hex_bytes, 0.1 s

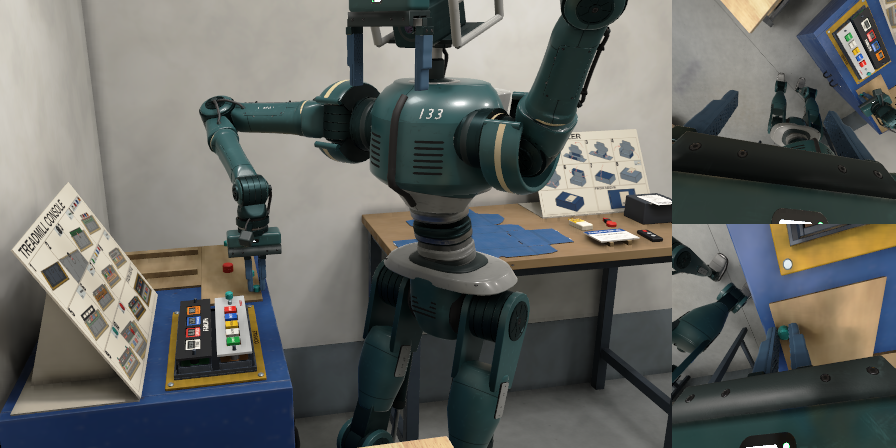R -181 547 1334, 0 100 0, -98 0 -19, 14. L 72 87 974, 0 100 0, -72 0 70, 110. Base. Camera 1472, -1 30 96, 100 2 0

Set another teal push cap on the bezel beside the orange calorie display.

81D82C758800800800FFF800800800800800800000800800800
